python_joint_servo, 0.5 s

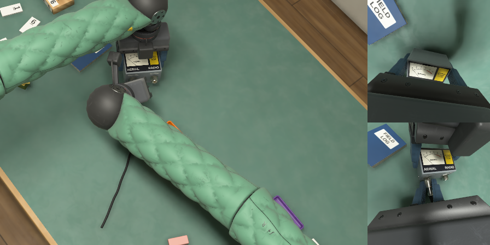R joints 93 42 -105 102 -136 65 -134, 922 -206 32, 68 -10 -73, 33 -85 42, 17. L joints 89 -11 -97 30 -81 86 -117, 990 -207 29, -7 -3 -100, 37 -93 0, 85. Torso joints 554. Camera 286 -304 1184, 45 -3 -89, 21 -97 13
right.servo_j([1.615, 0.741, -1.839, 1.783, -2.376, 1.133, -2.341])
right.gripper.move(0.017)
left.servo_j([1.547, -0.193, -1.701, 0.528, -1.415, 1.510, -2.046])
left.gripper.move(0.085)
torso.move(0.554)

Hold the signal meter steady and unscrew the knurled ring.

right.servo_j([1.657, 0.623, -2.001, 1.794, -2.681, 1.429, -2.367])
right.gripper.move(0.000)
left.servo_j([1.547, -0.193, -1.703, 0.529, -1.416, 1.512, -2.040])
left.gripper.move(0.075)
